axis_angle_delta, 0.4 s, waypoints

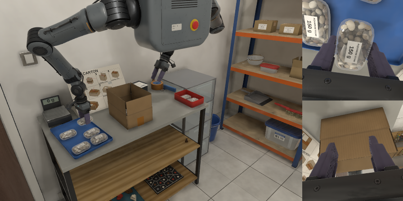R 337 -138 226, -4 53 -85, -100 -6 0, 57. L 359 371 68, 0 0 -100, 98 22 0, 55. Base. Camera -770 594 714, 76 -47 -44, -54 -84 -3

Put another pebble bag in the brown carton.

right position: 0.0 -0.1 0.0; rotation: -0.91 0.40 -0.01 0.1
left position: -5.9 -8.7 12.5; rotation: 0.03 0.01 -1.00 6.9; gripper: 4.0
base: 0.0 0.0 0.0
